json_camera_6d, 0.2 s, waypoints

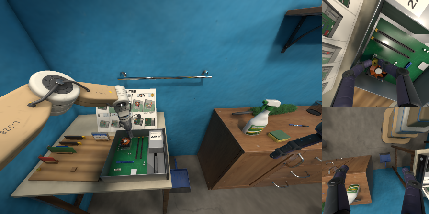R 393 138 292, 0 80 60, -99 -7 9, 126, tips 0 -74 146, 0 74 147. L -190 176 656, 0 80 61, 54 51 -67, 12, tips 0 13 147, 0 -15 147. Base. Camera 1396, 0 -80 -61
{"right": {"position": [0.393, 0.138, 0.292], "rotation": [-0.113, 0.601, -0.791, -0.994, -0.067, 0.091], "gripper": 0.126, "thumb": [0.000, -0.074, 0.146], "index": [0.000, 0.074, 0.147]}, "left": {"position": [-0.190, 0.176, 0.656], "rotation": [0.840, -0.330, 0.431, 0.543, 0.509, -0.668], "gripper": 0.012, "thumb": [0.000, 0.013, 0.147], "index": [0.000, -0.015, 0.147]}, "base": [0.000, 0.000, 0.000]}

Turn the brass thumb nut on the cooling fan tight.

{"right": {"position": [0.393, 0.138, 0.292], "rotation": [-0.113, 0.602, -0.791, -0.994, -0.067, 0.092], "gripper": 0.126, "thumb": [0.000, -0.074, 0.146], "index": [0.000, 0.074, 0.147]}, "left": {"position": [-0.189, 0.176, 0.657], "rotation": [0.820, -0.346, 0.455, 0.572, 0.497, -0.653], "gripper": 0.018, "thumb": [0.000, 0.017, 0.147], "index": [0.000, -0.019, 0.147]}, "base": [0.000, 0.000, 0.000]}
